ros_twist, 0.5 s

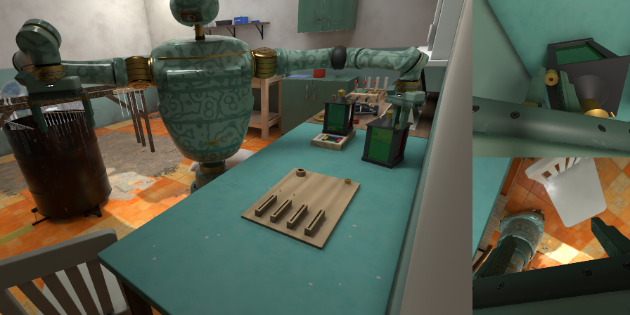R 403 -395 293, 0 0 -100, 0 -100 0, 110. L 373 646 169, 0 0 -100, -99 -15 0, 18. Base. Camera 1161 -57 477, -90 14 -41, 17 98 -6

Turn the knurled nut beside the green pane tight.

right_twist: {linear: {x: 0.000, y: 0.000, z: 0.000}, angular: {x: 0.00, y: 0.00, z: 0.00}}
right_gripper: {position: 0.110}
left_twist: {linear: {x: -0.002, y: 0.001, z: -0.001}, angular: {x: 0.00, y: 0.00, z: 0.45}}
left_gripper: {position: 0.033}
cmd_vel: {linear: {x: 0.000, y: 0.000}, angular: {z: 0.000}}
